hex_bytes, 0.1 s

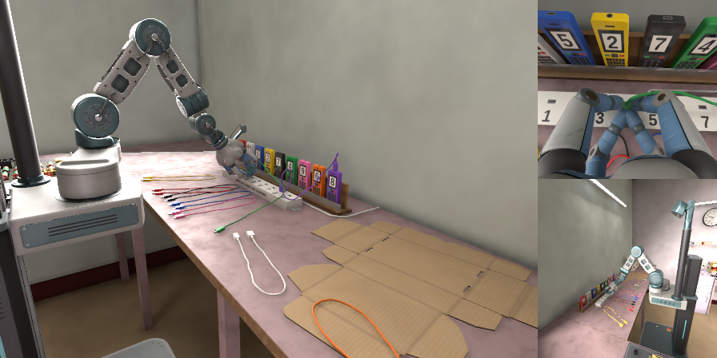R -71 363 1244, 55 75 38, -2 46 -89, 8, tips 0 -21 155, 18 0 155, 0 7 152, -9 0 152. Base. Camera 416, 0 30 95, 100 -1 0

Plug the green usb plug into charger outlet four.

800800800800800800FFF800800800800800800800800800800800800800800800
